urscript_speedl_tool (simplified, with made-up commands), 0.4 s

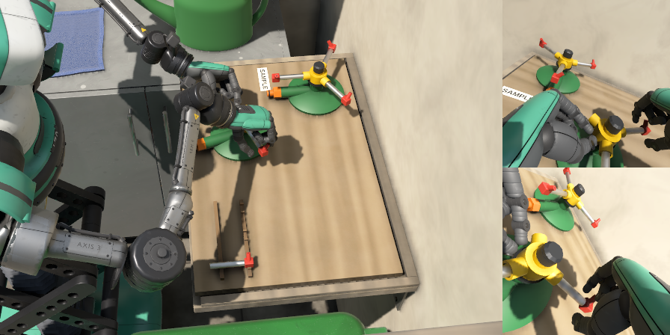R 30 1103 885, 24 95 -18, 87 -13 47, 20, tips 15 23 124, 15 71 125, 6 43 74, -10 40 66, -21 39 60. L -32 1103 998, 42 50 -76, -87 0 -49, 0, tips 15 -38 124, 16 -56 125, 6 -43 74, -10 -40 66, -21 -39 60. Base. Camera 1191, 1 80 60, 100 -1 0

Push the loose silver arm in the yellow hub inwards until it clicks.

right: speedl(in_tool([-0.073, -0.024, 0.024, 0.27, 1.23, -0.05]), a=5)
right: rq_move(203)
right: set_thumb([0.000, 0.000, 0.000])
right: set_index([0.000, 0.000, 0.000])
right: set_middle([0.000, 0.000, 0.000])
right: set_ring([0.000, 0.000, 0.000])
right: set_little([0.000, 0.000, 0.000])
left: speedl(in_tool([-0.001, 0.000, -0.001, 0.00, 0.00, 0.00]), a=5)
left: rq_move(255)
left: set_thumb([0.000, 0.000, 0.000])
left: set_index([0.000, 0.000, 0.000])
left: set_middle([0.000, 0.000, 0.000])
left: set_ring([0.000, 0.000, 0.000])
left: set_little([0.000, 0.000, 0.000])
set_base([0.000, 0.000, 0.000])
